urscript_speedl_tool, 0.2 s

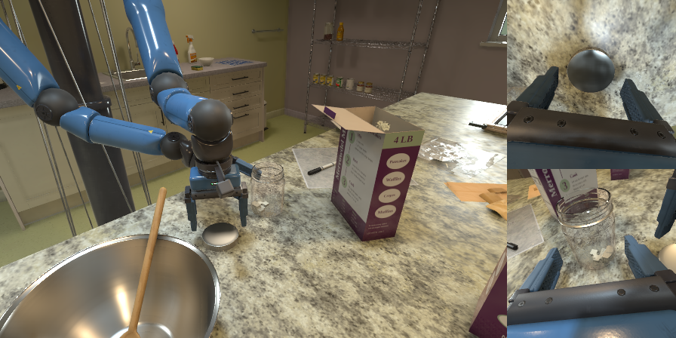R -17 374 626, 88 31 -37, -39 0 -92, 94. L -78 387 494, 0 100 0, -99 0 -14, 94. Camera 438, 0 47 88, 100 1 0

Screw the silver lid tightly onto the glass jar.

speedl(in_tool([0.000, 0.000, 0.000, 0.00, 0.00, 0.00]), a=5) # right
rq_move(0) # right
speedl(in_tool([-0.002, 0.001, -0.001, 0.00, 0.00, 0.00]), a=5) # left
rq_move(1) # left
